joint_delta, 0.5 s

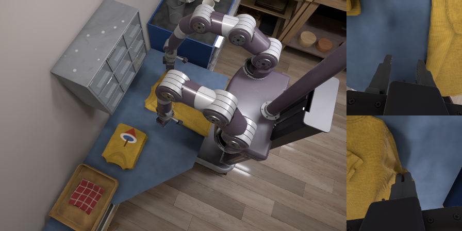R joints -3 60 19 77 -1 25 -16, 509 -166 889, 1 -1 -100, 34 -94 1, 3. L joints -4 42 36 98 -4 4 -8, 384 170 892, 0 0 -100, -26 -97 0, 43. Torso joints 843. Base. Camera 211 451 1957, 14 -30 -94, -91 -42 0

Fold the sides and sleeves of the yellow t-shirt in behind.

R431503493486499521765503 B500500500
